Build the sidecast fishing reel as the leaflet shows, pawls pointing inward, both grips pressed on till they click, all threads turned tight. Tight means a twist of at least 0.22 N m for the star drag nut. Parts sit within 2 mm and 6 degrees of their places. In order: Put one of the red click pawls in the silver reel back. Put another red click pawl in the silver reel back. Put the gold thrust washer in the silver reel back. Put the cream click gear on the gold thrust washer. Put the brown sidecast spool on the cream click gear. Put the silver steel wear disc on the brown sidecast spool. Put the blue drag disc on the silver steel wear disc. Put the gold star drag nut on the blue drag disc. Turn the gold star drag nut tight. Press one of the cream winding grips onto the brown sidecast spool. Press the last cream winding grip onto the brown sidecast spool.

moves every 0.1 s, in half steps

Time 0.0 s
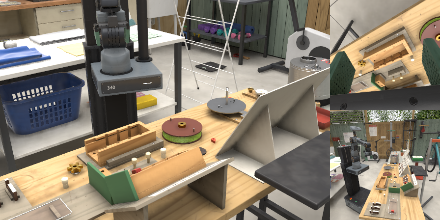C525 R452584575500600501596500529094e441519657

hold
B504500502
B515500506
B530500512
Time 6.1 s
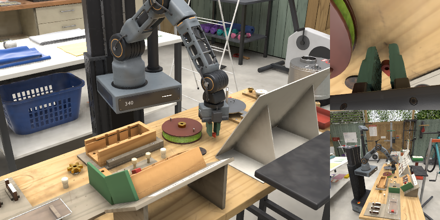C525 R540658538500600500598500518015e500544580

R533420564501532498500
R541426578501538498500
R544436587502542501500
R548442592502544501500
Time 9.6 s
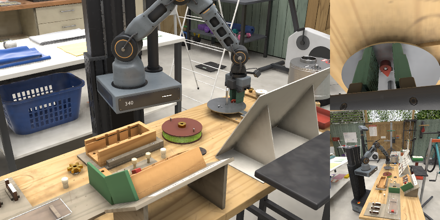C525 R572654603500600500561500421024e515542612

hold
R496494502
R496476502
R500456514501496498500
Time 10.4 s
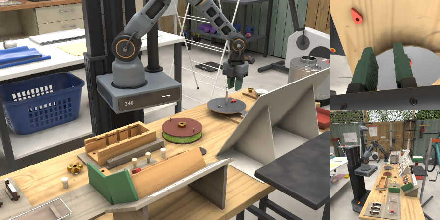C525 R572646618500600499577500437025e510537618

R498532589500460500500
R499534565502470501500
R500534540502482501500
R501526517
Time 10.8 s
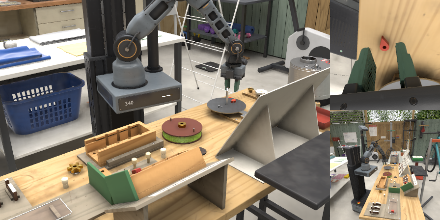C525 R572653631500600500588500452031e514541625

R500512504501498498500
hold
R499500497500500500500
hold
R495506492
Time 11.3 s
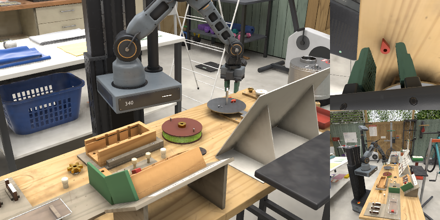C525 R572654631500600500588500453031e515541625

R488518481
R482530472500498500500
R484534473
R487534483
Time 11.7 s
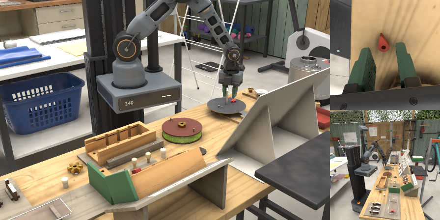C525 R569658626500600500589500454031e516543623

R495530492
R498524499
hold
hold
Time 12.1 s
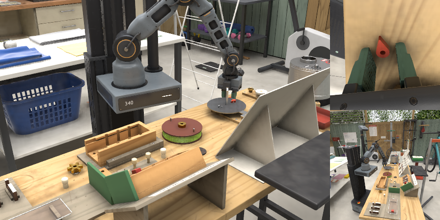C525 R568663625500600500589500454031e518545623

R500506500500500500470
hold
hold
hold
hold
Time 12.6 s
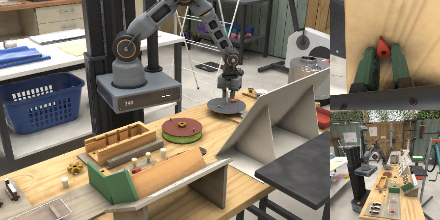C525 R568663625500600500589500453020e518545623

hold
hold
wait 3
R501484498
R499460494
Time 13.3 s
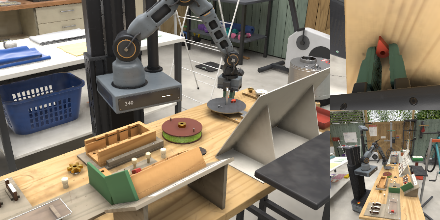C525 R568662625500600500589500453015e518544623

R494428484500504500500
R487410473500508500500
R479404451500514500500
R471408434500520500500
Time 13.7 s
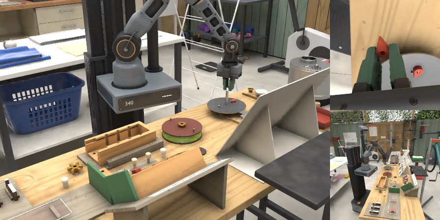C525 R566645619501600500586500449015e507534620

R464416418499524502500
R461428409499526502500
R458438402499528502500
R456452401499530502500
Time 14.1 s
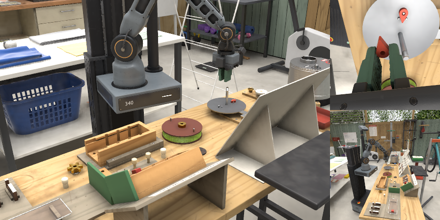C525 R558629601501600500575500433015e493526614

R459498408499528502500
R464546418500524500500
R476582444500516500500
R488594471499508502500
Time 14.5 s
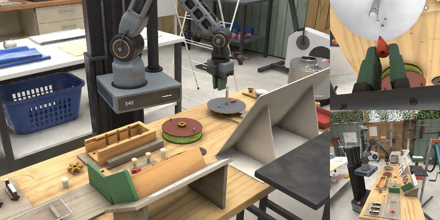C525 R551635584500600501562500422015e493527607

R495580490499504502500
R499554497
R498528499
hold
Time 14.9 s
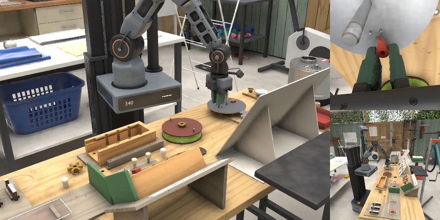C525 R550648583500600500561500421015e501532603

hold
R500500500
hold
R497506505500498500500
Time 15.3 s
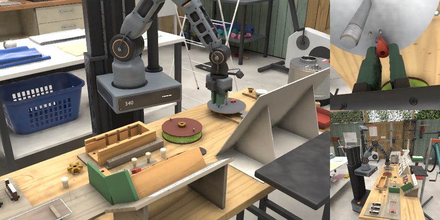C525 R550648583500600500561500421015e501532603

R492510509500496500500
R493516507500496500500
R495518504
R498516503
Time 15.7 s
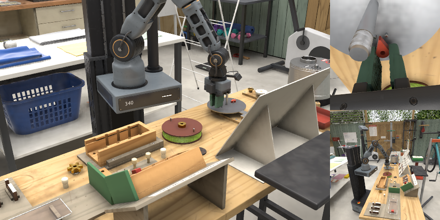C525 R549651584500600500563500422015e502533603

R499514502
R500514500
R501514498
R500508500
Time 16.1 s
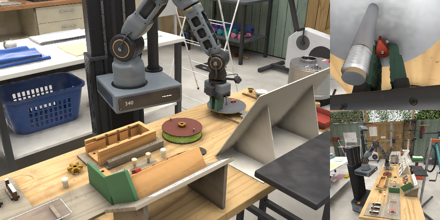C525 R549654585499600500563500422015e504535603

hold
hold
R500502500500500500510
hold
hold
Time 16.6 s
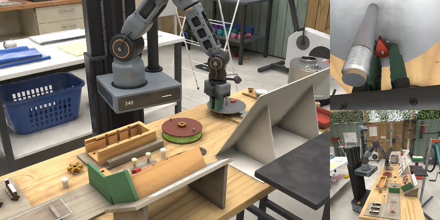C525 R549654585500600500563500422015e504535603

hold
R497498501
R497480501
R501452503501498498500
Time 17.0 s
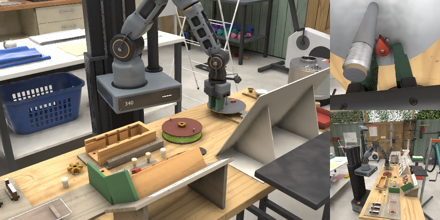C525 R549653585500600500563500422025e503534603

R506420509502496497500
R516398520503490495500
R535400541509480489500
R556416564518468483514
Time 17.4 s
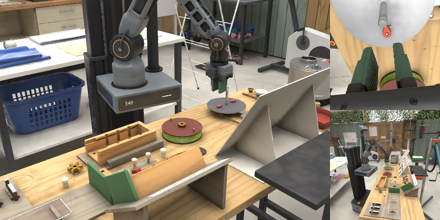C525 R552634589504600503569500427025e492526609

R571446586525458480500
R580474598530452479500
R584498606535450479500
R586512607535450482500
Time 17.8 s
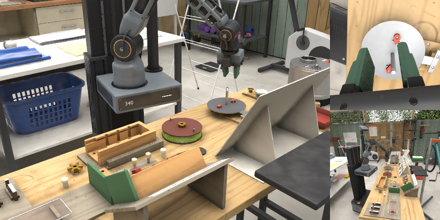C525 R568627608514596526588500453039e496528612

R583518607537450486500
R582520606539450487500
R577524603540450490500
R573532601538452493500
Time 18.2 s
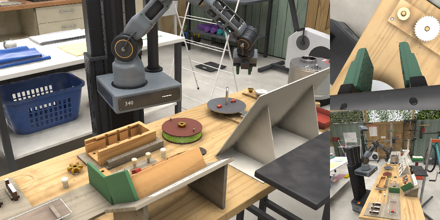C525 R585630631506584554599501488039e513540613

R563548587533458497500
R552562571529466499500
R533562545519478500500
R515552521509490501500
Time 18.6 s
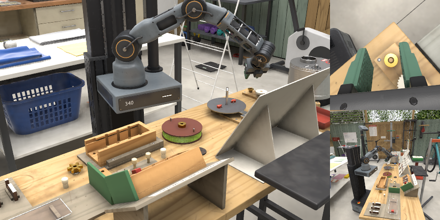C525 R596641645491572569599500513039e529560615

R503528507
hold
R500502500
hold
hold
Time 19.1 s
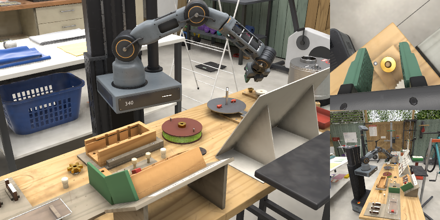C525 R596645646490571570599500514039e530564616

hold
R497522501
R496542502
R496546502
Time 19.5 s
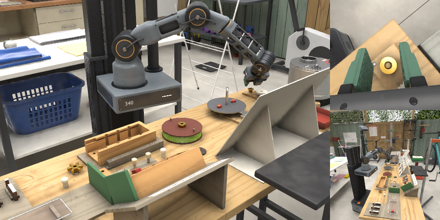C525 R596649646490571570599501513039e531566616

R497534501
R498520499
hold
hold
R500498500500500500462
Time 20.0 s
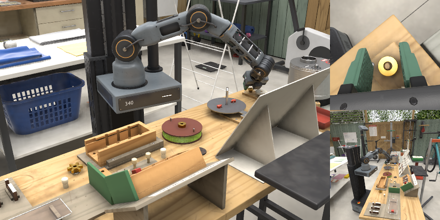C525 R596654646490571570599500513039e532569615

hold
R500500500
hold
hold
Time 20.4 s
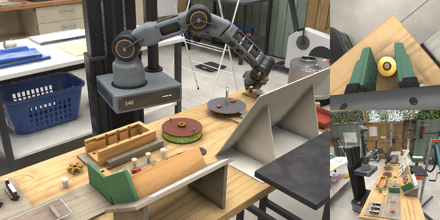C525 R596654646490571570599500513027e532569615

hold
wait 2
R500482500
R496464495
R483446475501502498500
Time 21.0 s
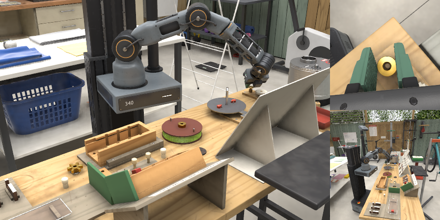C525 R596652646490571570599500513027e531566615

R468438454500506500500
R452438429500510500500
R439440414500514500500
R432446402500514500500
